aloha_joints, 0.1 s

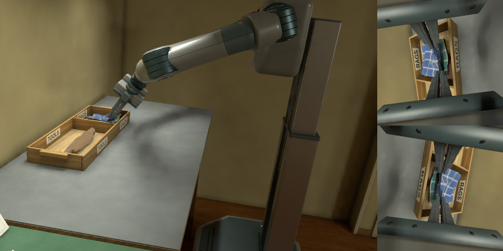R joints 59 23 -85 88 32 -60 -19, 730 -44 80, 55 18 -82, 83 3 56, 5. L joints 68 23 -99 91 33 -61 -3, 718 54 79, 56 -11 -82, -83 -4 -56, 3. Torso joints 846. Base. Camera 225 1503 604, 9 -94 -34, -99 -13 10
[1.180, 0.401, -1.724, 1.585, 0.572, -1.058, -0.048, 0.03, 1.032, 0.409, -1.478, 1.544, 0.560, -1.052, -0.337, 0.04, 0.846, 0.000, 0.000, 0.000]

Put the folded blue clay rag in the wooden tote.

[1.176, 0.399, -1.723, 1.600, 0.557, -1.088, -0.024, 0.04, 1.034, 0.416, -1.482, 1.553, 0.571, -1.043, -0.354, 0.00, 0.846, 0.000, 0.000, 0.000]
